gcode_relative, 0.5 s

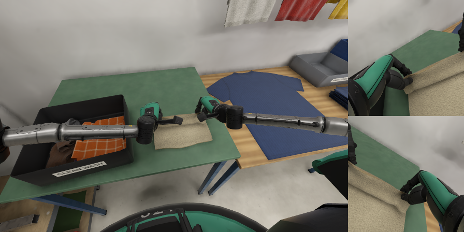R 489 -216 921, 33 18 -93, 94 0 33, 3, tips 13 33 126, 23 49 125, 6 51 126, -10 43 56, -22 42 51. L 493 -30 925, 33 -18 -92, -94 0 -34, 5, tips 18 -32 125, 25 -51 126, 7 -53 126, -10 -43 56, -22 -42 51. Base. Head -11 49. Camera 89 -16 1411, 63 -13 -77, -20 -98 1

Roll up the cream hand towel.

T1 G91 G1 X-8.7 Y1.0 Z1.0 A0.2 B-3.4 C0.1 S0.0
T2 G91 G1 X-8.5 Y0.4 Z1.3 A-0.2 B-3.4 C0.0 S0.0
T2 M100 (index) -1.0 0.9 -1.2
